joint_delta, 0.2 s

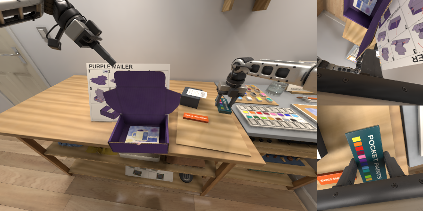R joints 102 53 -113 66 -78 80 -148, 526 -420 77, 1 0 -100, -37 -93 0, 56. L joints 116 25 -103 53 -34 90 -53, 536 97 316, -11 -61 -79, 98 4 -17, 0. Torso joints 381. Base. Head -8 38. Camera 126 -12 426, 78 -11 -62, -14 -99 0

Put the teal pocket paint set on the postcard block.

R548527502625488527686497 B500500500 E501500
